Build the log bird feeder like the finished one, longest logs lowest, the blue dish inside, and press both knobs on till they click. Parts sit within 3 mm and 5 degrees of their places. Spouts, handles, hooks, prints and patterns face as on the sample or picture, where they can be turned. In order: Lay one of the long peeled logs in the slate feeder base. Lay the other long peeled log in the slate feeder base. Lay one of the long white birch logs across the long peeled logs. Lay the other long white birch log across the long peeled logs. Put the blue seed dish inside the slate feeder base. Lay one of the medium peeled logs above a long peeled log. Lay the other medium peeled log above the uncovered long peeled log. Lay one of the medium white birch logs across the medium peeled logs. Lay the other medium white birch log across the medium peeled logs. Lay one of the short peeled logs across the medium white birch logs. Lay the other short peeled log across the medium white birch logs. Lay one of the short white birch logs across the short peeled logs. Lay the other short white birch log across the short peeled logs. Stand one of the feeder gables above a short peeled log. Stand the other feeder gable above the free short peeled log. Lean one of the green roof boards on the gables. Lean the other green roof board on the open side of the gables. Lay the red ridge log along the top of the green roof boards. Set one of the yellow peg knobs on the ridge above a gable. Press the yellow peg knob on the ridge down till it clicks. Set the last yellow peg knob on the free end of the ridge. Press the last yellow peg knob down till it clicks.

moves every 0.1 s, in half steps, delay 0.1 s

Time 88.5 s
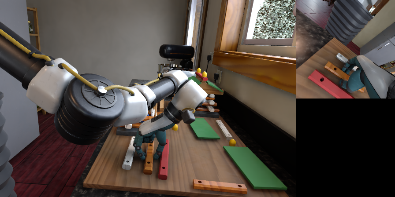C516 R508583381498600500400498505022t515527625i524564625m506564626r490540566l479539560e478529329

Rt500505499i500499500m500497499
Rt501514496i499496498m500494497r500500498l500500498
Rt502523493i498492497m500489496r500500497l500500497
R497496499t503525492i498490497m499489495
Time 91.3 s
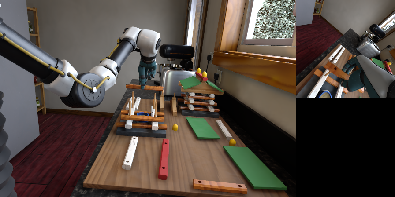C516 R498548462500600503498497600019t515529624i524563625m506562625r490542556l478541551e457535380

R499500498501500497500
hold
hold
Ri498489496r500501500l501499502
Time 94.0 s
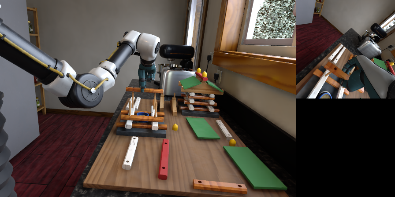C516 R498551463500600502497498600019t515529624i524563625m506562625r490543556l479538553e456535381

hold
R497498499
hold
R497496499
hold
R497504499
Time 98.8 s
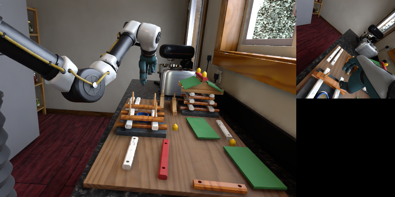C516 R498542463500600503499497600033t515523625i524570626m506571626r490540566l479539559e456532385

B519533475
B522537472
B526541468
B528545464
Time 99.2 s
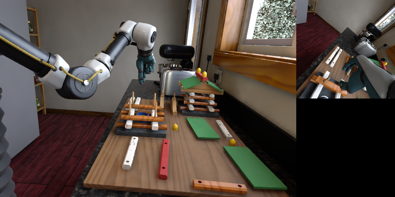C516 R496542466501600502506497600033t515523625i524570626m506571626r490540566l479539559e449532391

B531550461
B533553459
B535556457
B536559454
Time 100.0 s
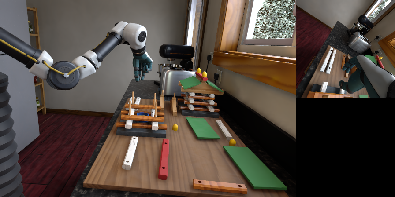C516 R493541477501600502530497595033t515523625i524570626m506571626r490540566l479539559e429532416

B541565449
B541565449
B542566448
B540564450
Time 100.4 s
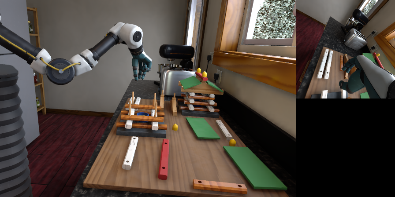C516 R493542484501600502544498590033t515523625i524570626m506571626r490540566l479539559e420532432

B540563451
B538561453
B537559454
B535556456
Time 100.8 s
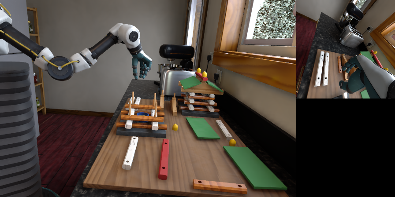C516 R493542491502600502556498583033t515523625i524570626m506571626r490540566l479539559e414532450

B533551460
B530548462
B528545465
B525541468
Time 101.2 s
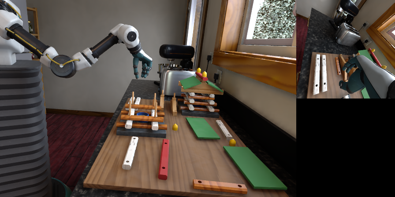C516 R494542496502600501565498576033t515523625i524570626m506571626r490540566l479539559e411532465

B521536472
R496496500 B518532476
B515526480
B513521484
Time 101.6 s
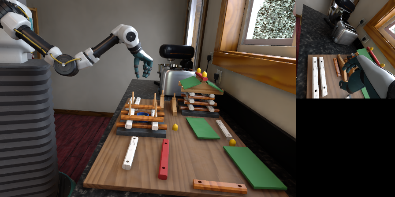C516 R495542500502600501571498570033t515523625i524570626m506571626r490540566l479539559e409532475

B509515488
B506510493
hold
hold
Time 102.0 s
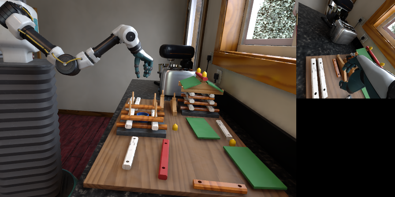C516 R496542502502600501574498567033t515523625i524570626m506571626r490540566l479539559e409532480

hold
hold
hold
hold
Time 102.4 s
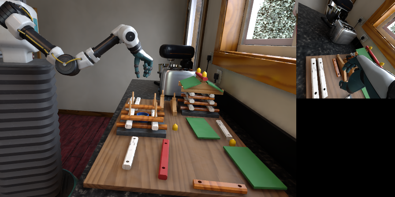C516 R496542501502600501574497567033t515523625i524570626m506571626r490540566l479539559e409532480

R493506508500508500500
R487516509500516500500
R477530516500528500500
R472538523500538500500
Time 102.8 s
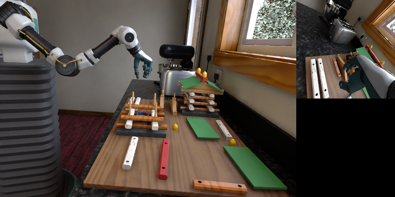C516 R495544502502600501577498563033t515523625i524570626m506571626r490540566l479539559e408534481

R464554532500550500500
R460564536500558500500
R458572537500560500500
R460574536500560500500
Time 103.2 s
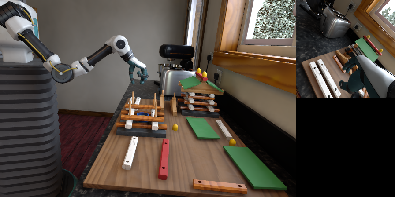C516 R489554508502600501593498536033t515523625i524570626m506571626r490540566l479539559e397545490

R465570529499552498500
R470564524497542499500
R482550514498526501500
R492536506
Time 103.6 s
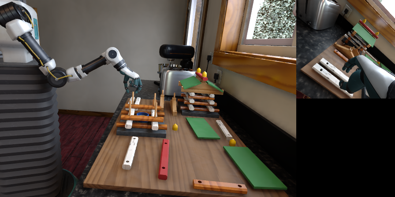C516 R482568513503600500600497500033t515523625i524570626m506571626r490540566l479539559e384552503

R498518501
R496506502
R496498502
hold
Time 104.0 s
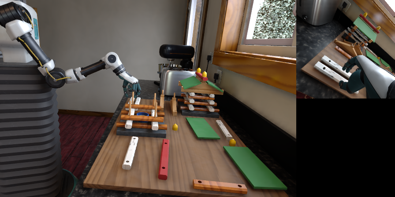C516 R482574514502600500600498495033t515523625i524570626m506571626r490540566l479539559e382553505

hold
R498506501501500515500
R497516499500500531500
R498518496502500535500
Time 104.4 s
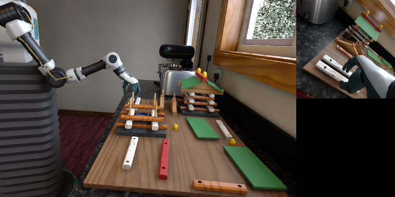C516 R481575514496600500600504495033t515523625i524570626m506571626r490540566l479539559e383553505

R497516499500500527500
R496514502501500515500
R499512503
R513506498
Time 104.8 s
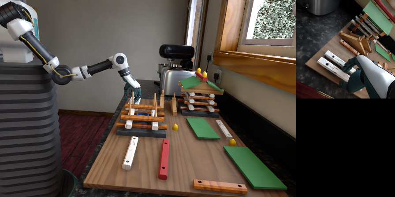C516 R481579514480598501598520496033t515523625i524570626m506571626r490540566l479539559e390548504

R527500500
R531498500
R521498501
R496496500
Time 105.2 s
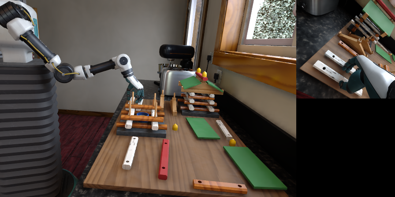C516 R486580514480598501598520496031t515523625i524569626m506569625r490540566l479539559e394546503

R472496503499500498500i500501499m500502500
R468496503499500489500m500502500
R475500504498500479500m500501500
R485510501498500470500m500499500
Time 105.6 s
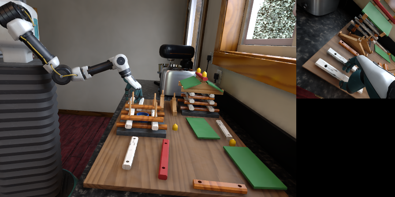C516 R482580514484599501599516496033t515523625i524570625m506571625r490540566l479539559e391548504

R489518501499500467500m500499500
R494516501499498476500
R496510502
hold
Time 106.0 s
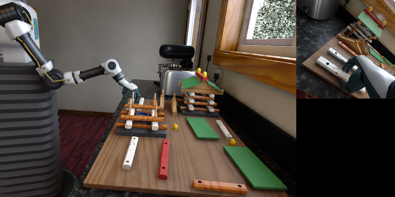C516 R481583514502600500600498496033t515523625i524570625m506570625r490540566l479539559e380555503

hold
hold
Rt500506500i500497501m500495500
hold
Ri500496500m500495500
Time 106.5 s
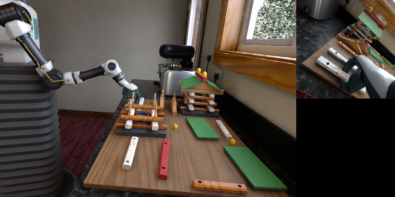C516 R481583514502600500600498496031t515523625i524570625m506569625r490540566l479539559e379555503

Rt500505500i500494500m500495500
Rt500505500i500494500m500495500
Rt500500499i500495500m500500499
Rt500506498i499498499m500498499
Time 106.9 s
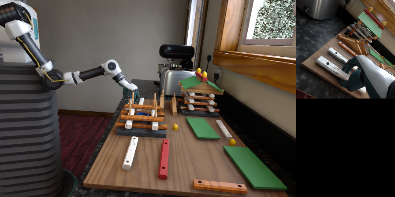C516 R481583514502600500600498496021t515528625i524564626m506564626r490540566l479539559e380555503

Rt501515495i499494497m500494497r500500498l500500498
Rt502524492i498491496m499490496r500500497l501500497
Rt503524492i498489496m499489495
R496494502m499489496r500500497l501501497
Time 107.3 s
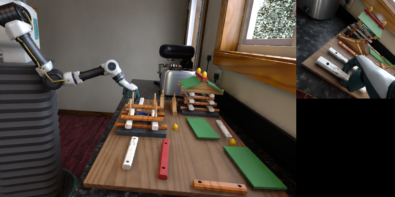C516 R481583514502600500600498496019t515529624i524564625m507564625r490540565l479539558e379555503

R496482502t503522493i499489497r500500497
R498464501l500500498
R500444500r500500497l500500498
R501428493
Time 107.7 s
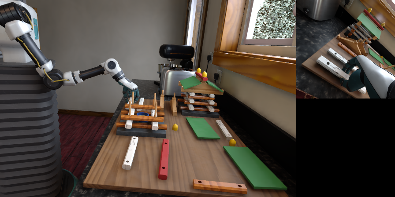C516 R481581514502600500600498496019t515530624i524564625m506563625r491540561l479540555e380555503

R507410478r500500497l500501498
R518394460
R528396436
R536404417500498500500r499501499l500501499
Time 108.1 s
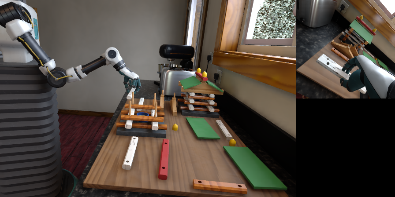C516 R483565510502600500600498496019t515530624i524564625m506563625r491540558l479540552e387551501

R541420400
R547432393500498500500
R549448390500498500500r500501499
R550458387
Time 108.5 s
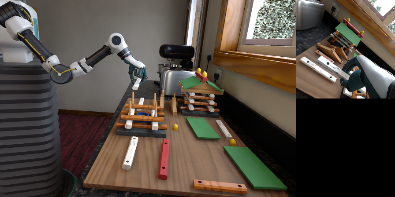C516 R492549491502600500600498497019t515530624i524564625m506563625r490540557l478541551e399543485

R551470384499498498500
R552478382499498498500r500502499
R552488382499496498500
R549498385
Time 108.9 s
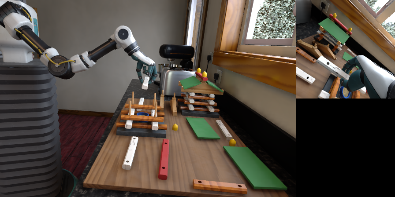C516 R503543468502600500600498499019t515530624i524564625m506563625r490542556l478541551e407532468

R541510405
R529518429
R516524461499498498500
R506524481
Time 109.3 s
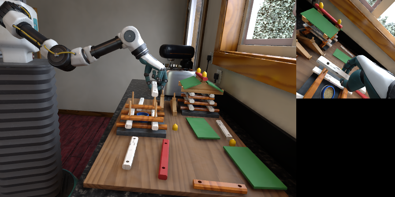C516 R512545448502600500600498500019t515530624i524564625m506563625r490543556l478541551e412521461

R501516497
R498504501
hold
hold
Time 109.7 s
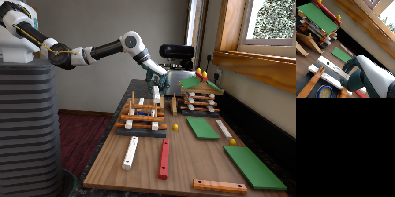C516 R513549445502600500600498501019t515530624i524564625m506563625r490543556l478541551e412521461

Rt502522493m500488495l501498502
hold
hold
Rl501499502
Rl501499501
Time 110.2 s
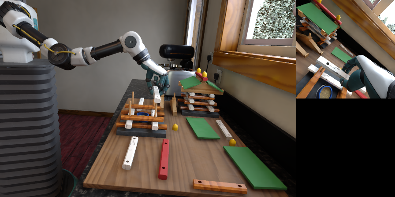C516 R513549445503600500600497501019t515530624i524563625m507563625r490543556l479539553e412521461

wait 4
R496500502500502500500
R496506502
R496508502499502498500
R496508502
R496508502
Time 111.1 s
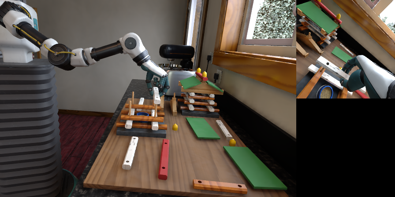C516 R513550445503600500600497500019t515530624i524563625m507563625r490543556l479539554e412521461

R496508502
R496504502
hold
hold
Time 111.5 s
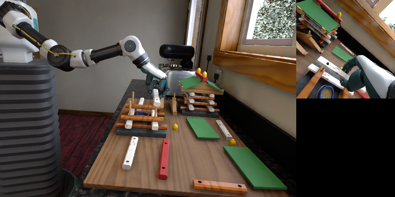C516 R513553445503600499600497500019t515530624i524563625m507563625r490543556l479539554e411522461

hold
hold
R496510502
R496530502
R496550502
